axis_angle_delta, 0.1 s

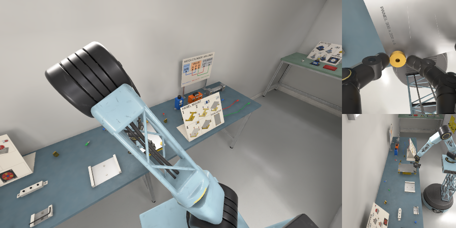R 548 157 121, 0 -1 -100, -20 -98 1, 27, tips 0 -28 176, 30 95 176, 0 22 177, -30 95 176. Base. Camera 16 170 927, 68 -30 -67, -40 -92 0

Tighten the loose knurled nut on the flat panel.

position: 0.0 0.0 0.1; rotation: 0.00 0.00 1.00 27.0; gripper: 3.2; thumb: 0.0 -0.2 0.0; index: 0.0 0.0 0.0; middle: 0.0 0.2 0.0; ring: 0.0 0.0 0.0
base: 0.0 0.0 0.0
